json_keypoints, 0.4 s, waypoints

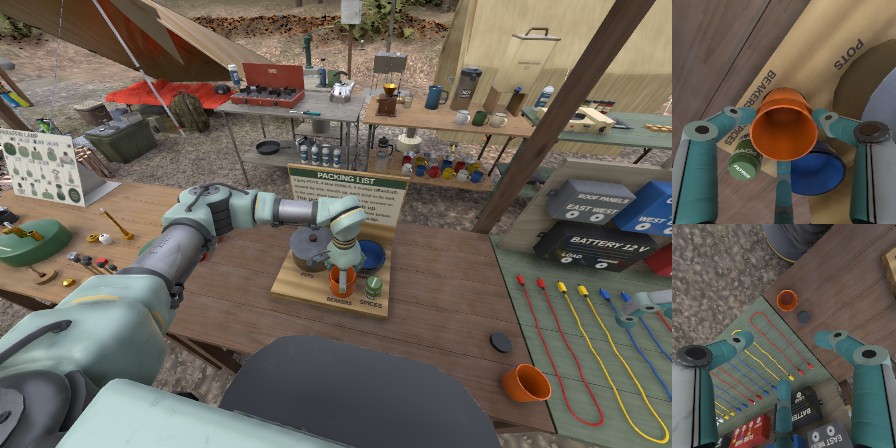R 312 -411 347, 0 0 -100, 94 34 0, 77, tips 0 -47 147, 41 24 146, -40 23 146. L 460 76 100, 0 0 -100, 34 94 0, 70, tips 0 43 146, 38 -21 146, -37 -22 146. Base. Head 13 45. Camera 105 17 672, 69 15 -71, 22 -98 0
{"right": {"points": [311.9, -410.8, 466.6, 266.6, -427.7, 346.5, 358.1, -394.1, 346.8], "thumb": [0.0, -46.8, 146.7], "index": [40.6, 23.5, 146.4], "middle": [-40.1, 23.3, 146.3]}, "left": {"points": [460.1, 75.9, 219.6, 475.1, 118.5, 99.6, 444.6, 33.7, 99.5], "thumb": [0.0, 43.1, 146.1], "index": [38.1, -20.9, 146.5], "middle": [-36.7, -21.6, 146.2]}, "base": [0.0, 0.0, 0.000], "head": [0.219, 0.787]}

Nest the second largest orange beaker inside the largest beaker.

{"right": {"points": [311.8, -410.6, 466.6, 266.3, -427.8, 346.4, 358.2, -394.1, 346.7], "thumb": [0.0, -47.1, 146.7], "index": [41.3, 23.3, 146.4], "middle": [-40.5, 23.4, 146.3]}, "left": {"points": [460.2, 75.7, 219.5, 476.7, 122.9, 99.5, 442.9, 29.0, 99.4], "thumb": [0.0, 48.4, 146.2], "index": [42.6, -24.1, 146.6], "middle": [-41.8, -24.6, 146.2]}, "base": [-0.1, 0.0, 0.000], "head": [0.217, 0.787]}
